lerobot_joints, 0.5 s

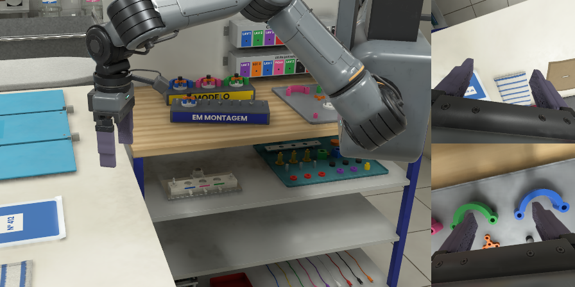R joints 30 114 -96 55 -25 43 -50, 30 -927 68, 10 -20 -98, -90 -43 -1, 92. L joints 138 -6 126 78 74 53 -153, 529 414 306, 0 0 -100, 0 100 0, 94. Torso joints 380. Base. Camera 190 1344 770, 14 -90 -42, -99 -17 2
{"right_j1.pos": 29.8, "right_j2.pos": 113.6, "right_j3.pos": -95.6, "right_j4.pos": 54.9, "right_j5.pos": -24.9, "right_j6.pos": 43.0, "right_j7.pos": -49.6, "right_grip.pos": 98, "left_j1.pos": 138.4, "left_j2.pos": -6.2, "left_j3.pos": 126.1, "left_j4.pos": 78.0, "left_j5.pos": 74.2, "left_j6.pos": 52.6, "left_j7.pos": -153.4, "left_grip.pos": 100, "t1.pos": 379.6, "forward.pos": 0.0, "left.pos": 0.0, "turn_left.pos": 0.0}

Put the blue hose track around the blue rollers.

{"right_j1.pos": 48.3, "right_j2.pos": 103.5, "right_j3.pos": -122.8, "right_j4.pos": 30.5, "right_j5.pos": -14.6, "right_j6.pos": 56.6, "right_j7.pos": -48.6, "right_grip.pos": 98, "left_j1.pos": 138.3, "left_j2.pos": -6.2, "left_j3.pos": 126.1, "left_j4.pos": 78.0, "left_j5.pos": 74.2, "left_j6.pos": 52.6, "left_j7.pos": -153.4, "left_grip.pos": 100, "t1.pos": 379.7, "forward.pos": 0.1, "left.pos": 0.0, "turn_left.pos": 0.0}
